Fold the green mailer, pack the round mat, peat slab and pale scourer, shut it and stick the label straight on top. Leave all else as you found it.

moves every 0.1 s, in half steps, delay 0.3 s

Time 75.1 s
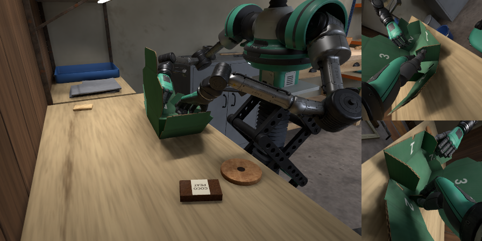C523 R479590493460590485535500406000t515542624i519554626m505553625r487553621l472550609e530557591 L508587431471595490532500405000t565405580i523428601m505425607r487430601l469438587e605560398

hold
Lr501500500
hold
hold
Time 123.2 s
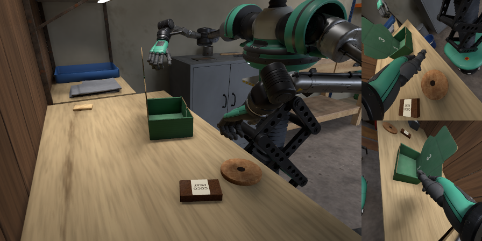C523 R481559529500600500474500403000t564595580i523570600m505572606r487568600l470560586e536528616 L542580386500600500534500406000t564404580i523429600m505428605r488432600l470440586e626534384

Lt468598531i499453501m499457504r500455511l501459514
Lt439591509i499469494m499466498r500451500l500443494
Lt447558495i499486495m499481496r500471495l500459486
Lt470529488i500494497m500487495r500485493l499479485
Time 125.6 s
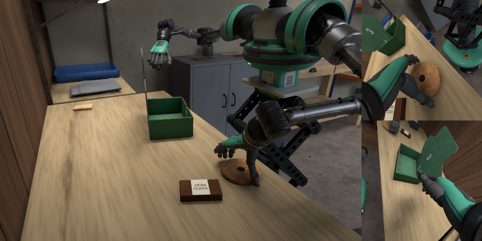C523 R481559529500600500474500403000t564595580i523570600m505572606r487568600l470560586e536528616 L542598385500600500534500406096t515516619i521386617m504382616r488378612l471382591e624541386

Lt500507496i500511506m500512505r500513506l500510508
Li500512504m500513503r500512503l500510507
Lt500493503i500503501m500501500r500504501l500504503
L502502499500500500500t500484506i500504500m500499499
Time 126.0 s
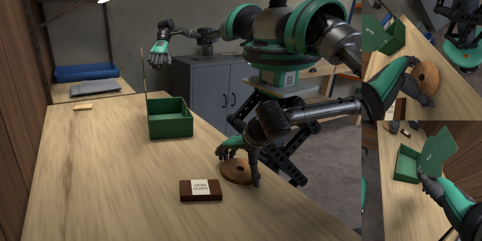C523 R481559529500600500474500403000t564595580i523570600m505572606r487568600l470560586e536528616 L542598385500600500534500406096t515520619i521388621m504388623r488387618l472390598e624541386

Lt500475508i500508503m500504501r500501500l500501501
Lt500480505i499511504
Lt500484504i499515504m500506502r500503500
Lt501482504i499517504m500508501r500503500l500502501
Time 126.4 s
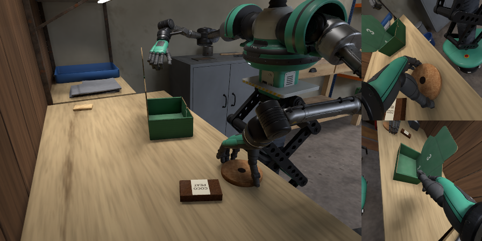C523 R481559529500600500474500403000t564595580i523570600m505572606r487568600l470560586e536528616 L542598385500600500534500406096t515518620i521396624m504394624r488396621l472397603e624541386

hold
L498500501
L500494500
L500480500
L500464500
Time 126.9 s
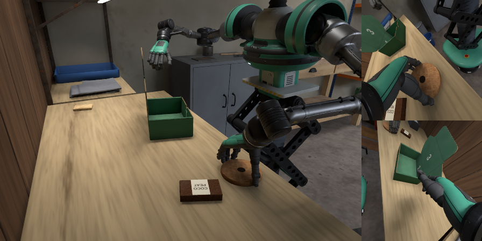C523 R481559529500600500474500403000t564595580i523570600m505572606r487568600l470560586e536528616 L542598385500600500534500406096t515515621i521396625m504396625r488399621l472400605e624541386

L483456518
L457458546500504500500
L433462571500506500500
L422462580500506500500t499482503m501506501
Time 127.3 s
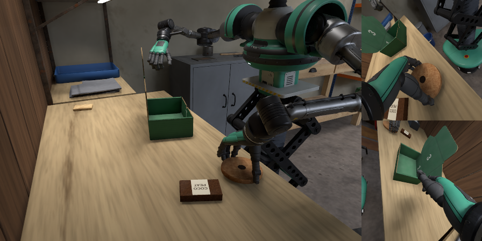C523 R481559529500600500474500403000t564595580i523570600m505572606r487568600l470560586e536528616 L542594385500600500534500406096t516515621i521396625m504396625r488400621l472400605e625540386

L422462580500506500500
L422462580r500504501
L424464578501504502500
L425464580501506502500
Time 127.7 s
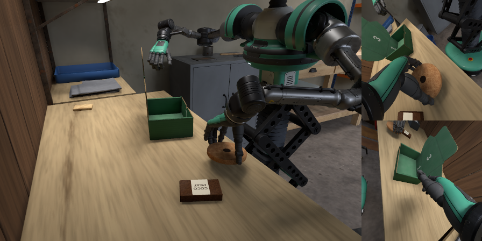C523 R481559529500600500474500403000t564595580i523570600m505572606r487568600l470560586e536528616 L531587397501600500531500405096t516515622i521396625m504396625r488400621l472400605e616544387

L424464578501506502500
L422462580500506500500
L426464582500504500500t498484503i499516504
L432468585498506501500
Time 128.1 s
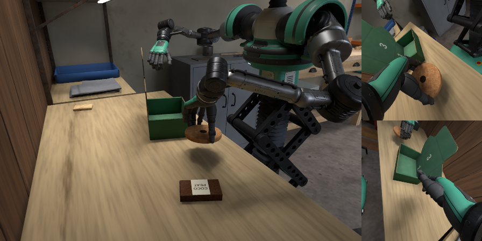C523 R481559529500600500474500403000t564595580i523570600m505572606r487568600l470560586e536528616 L515579413501600501528501404096t516514622i521396625m504395625r487400622l472400605e599549391

L440478589500506503500
L446484594501506502500
L454492601501504502500
L462498605501504502500
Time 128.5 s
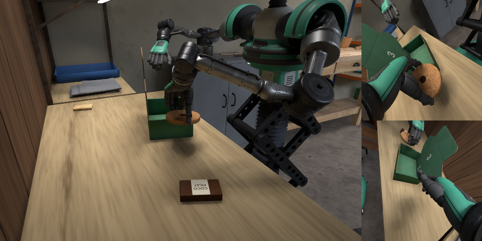C523 R481559529500600500474500403000t564595580i523570600m505572606r487568600l470560586e536528616 L500573429501600500524500403096t515515621i521397625m504396625r487401622l472400605e581549398

L468504610501506502500
L471508610501506502500
L478506590
L488502547
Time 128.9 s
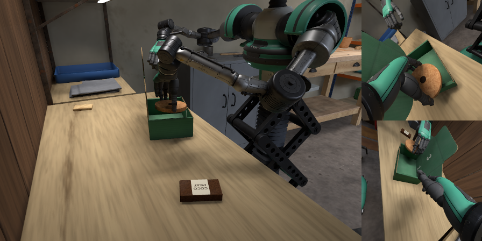C523 R481559529500600500474500403000t564595580i523570600m505572606r487568600l470560586e536528616 L490571449501600500520500402096t515515621i521397625m504396626r487401622l472400605e568549408

L499500511
L502500496500500500500
hold
hold
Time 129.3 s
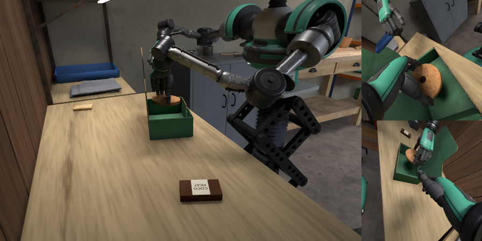C523 R481559529500600500474500403000t564595580i523570600m505572606r487568600l470560586e536528616 L486572466500600500517500401096t515515621i521397625m504396626r487401622l472400605e561549417

L501528502
L500558500
L502576499
L500574497500502503500e516518501
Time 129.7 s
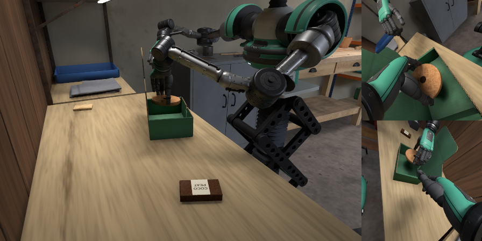C523 R481559529500600500474500403000t564595580i523570600m505572606r487568600l470560586e536528616 L486572466500600500517500401096t515515621i521397625m504396626r487401622l472400605e562549416

L500570500
L500562500t500484503
L501548502
L502536499
